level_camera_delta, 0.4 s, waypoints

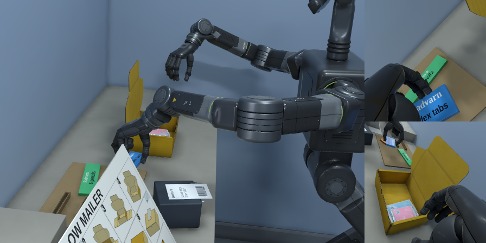R 36 478 1665, 0 97 -24, -71 -17 -68, 39, tips 15 20 125, 21 74 125, 4 74 125, -12 75 121, -28 77 109. L -101 582 1166, -3 100 1, 96 3 -28, 44, tips 15 -10 124, 24 -69 125, 7 -69 125, -10 -41 57, -22 -42 51. Base. Camera 1502, 3 37 93, 100 -8 0

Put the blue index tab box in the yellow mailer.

R500500500500500500501t500500500i500500500m500500500r500501500l500501500 L500496500500500500485t501482498i499509498m500509497r500500500l500500501 B500500500
